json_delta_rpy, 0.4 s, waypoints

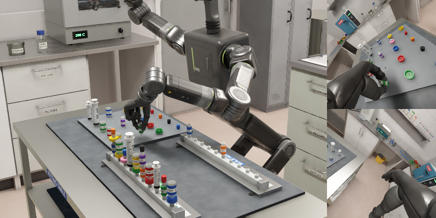R 371 -396 1272, 0 0 -100, 100 0 0, 96, tips 15 -12 123, 21 106 124, 4 106 125, -13 107 122, -28 104 102. L 551 266 923, 0 0 -100, -21 98 0, 8, tips 15 -33 123, 25 -55 125, 8 -57 125, -10 -40 61, -21 -40 56. Base. Camera 1241 1654 1534, -46 -82 -33, -87 50 -2

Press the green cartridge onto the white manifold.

{"right": {"position": {"x": -0.6, "y": 1.0, "z": 0.5}, "rotation": {"roll": -0.1, "pitch": -0.1, "yaw": 0.0}}, "left": {"position": {"x": -23.0, "y": 82.8, "z": 35.1}, "rotation": {"roll": -0.3, "pitch": -0.2, "yaw": 12.7}, "grip": 0.00, "thumb": {"thumb_x": 3.4, "thumb_y": -26.5, "thumb_z": -11.2}, "index": {"index_x": -3.9, "index_y": 13.3, "index_z": -5.6}, "middle": {"middle_x": -2.3, "middle_y": 15.3, "middle_z": -8.3}, "ring": {"ring_x": 0.1, "ring_y": -1.0, "ring_z": -4.7}, "little": {"little_x": 0.0, "little_y": -0.5, "little_z": -3.3}}}
